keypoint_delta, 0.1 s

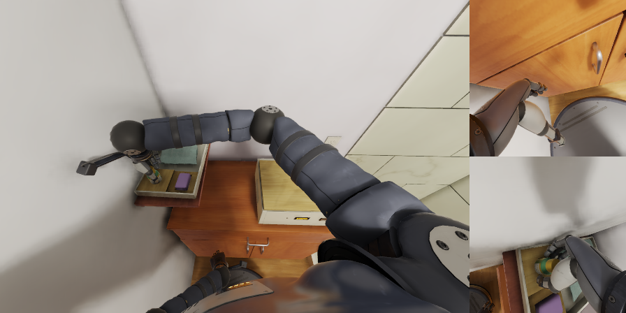R -275 436 297, 14 99 -10, -67 16 72, 44, tips 15 17 125, 21 76 126, 4 76 126, -13 74 122, -27 76 109. L -57 997 103, 8 97 -24, 31 -26 -91, 96, tips 15 12 123, 21 -106 124, 4 -106 125, -13 -107 122, -28 -104 102. Base. Head -19 49. Camera 1562, 0 75 66, 100 0 0

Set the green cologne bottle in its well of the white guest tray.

R500500500503499497497501503t500499500i500501500m500501500r500503500l500502500 L500500500i500500500m500500500r500500500 B500500500
